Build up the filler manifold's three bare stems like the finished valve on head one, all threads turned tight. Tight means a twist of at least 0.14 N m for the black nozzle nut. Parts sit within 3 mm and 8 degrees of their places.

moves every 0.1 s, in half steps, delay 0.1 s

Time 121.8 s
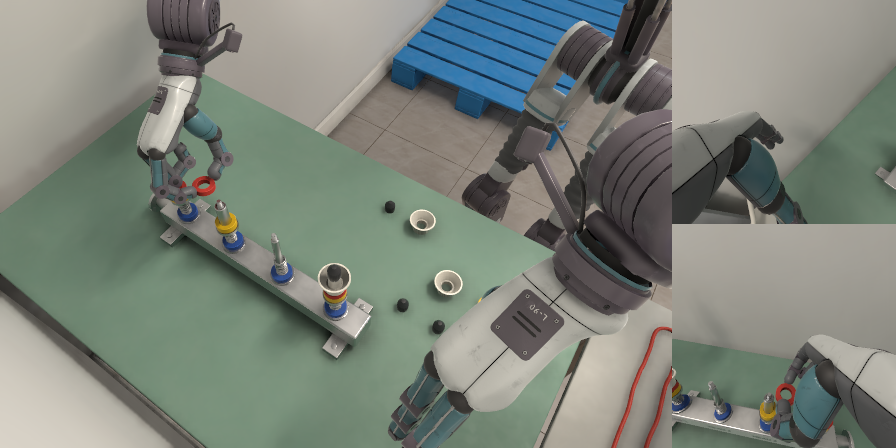C556 R445650367532591473434500425016t525533634i526582635m509556579e467570511 L528618284500600501575499566119t521513652i530370654m506370654e648617295

Rt500502499i501496499
Rm500500502
R506502493501500498500
R517502484503500497500e495492482
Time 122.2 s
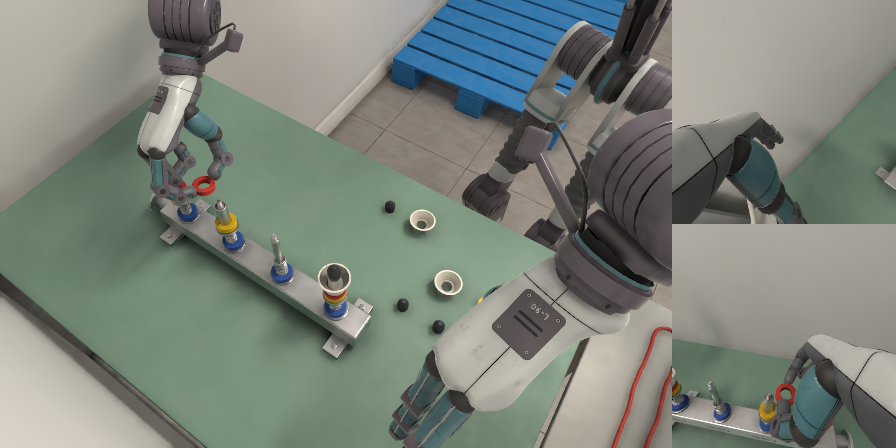C556 R445650367531591473434500425016t525533634i526582636m509556580e467570511 L528617284500600501575499566119t521513652i530370654m506370654e648617295

R525504478505500497500
R526504476507500498500
R520512483507500498500
R509516492507500498500
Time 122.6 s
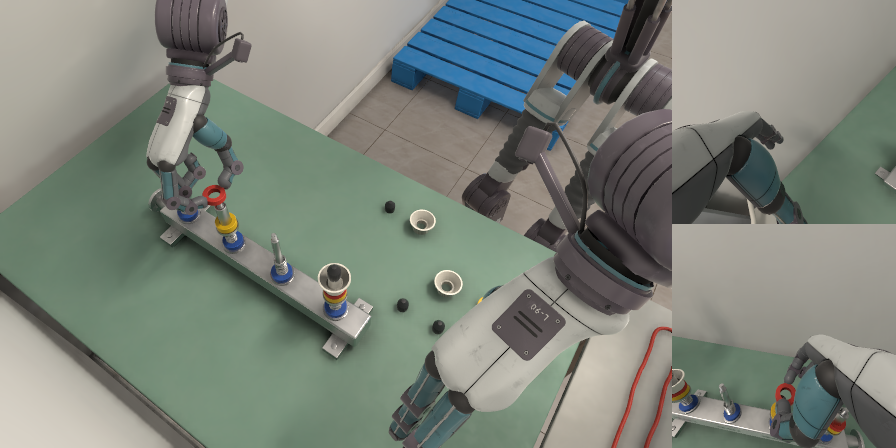C556 R450651363533591476434504425016t525533634i526582636m509556581e466569506 L528617284500600501575499566119t521513652i530370654m506370654e648618295

R502522501
R500522500502500499500
R498522499
R498522499
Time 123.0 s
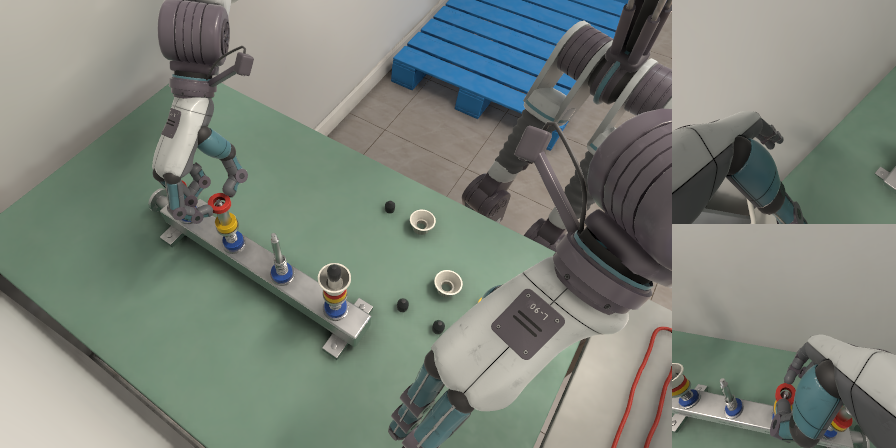C556 R451655363534592479434507425016t525533634i526582636m509556581e465570503 L528617284500600501575499566119t521513652i530370654m506370654e648618295

R500530500
R500540500e499510489
R500538500
R500528500t499501499m500499501
